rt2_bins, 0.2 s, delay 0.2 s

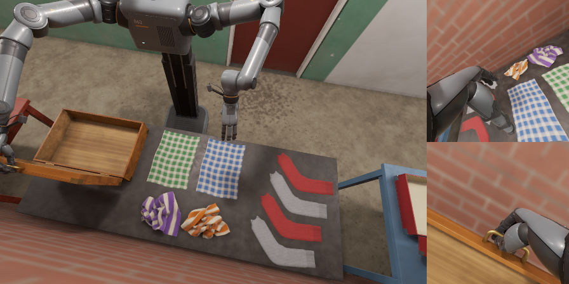R 822 -385 1251, 45 21 -87, 89 -2 46, 0, tips 15 47 120, 24 51 124, 6 52 123, -12 46 118. L 479 381 1182, 0 1 -100, -98 -18 0, 96, tips 17 13 122, 29 -106 123, 6 -107 125, -18 -107 121. Base. Camera 912 369 1999, -39 -3 -92, -15 99 3

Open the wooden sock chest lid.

0 136 127 125 128 129 128 255 128 128 128 128 128 128 128 128 128 128 128 128 128 128 128 128 128 128 0 128 128 128 128 128 128 128 128 128 128 128 128 128 128 128
